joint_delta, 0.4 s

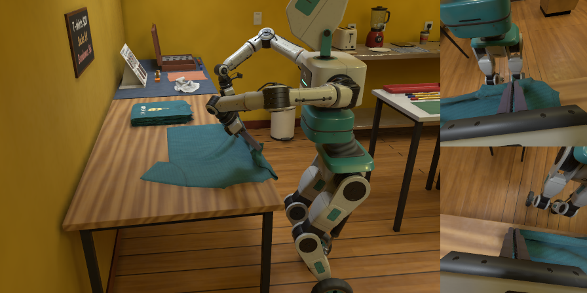R joints -59 138 36 89 -57 77 -161, 425 -336 58, -30 -4 -95, -14 99 0, 5. L joints 98 30 -113 82 -45 98 -127, 359 153 90, -66 -9 -74, -13 99 0, 5. Torso joints 330. Base. Camera 508 1577 734, 0 -91 -41, -100 0 -2

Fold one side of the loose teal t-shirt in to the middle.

R502504501511501496511495 L507515501538494484518501 B500500500
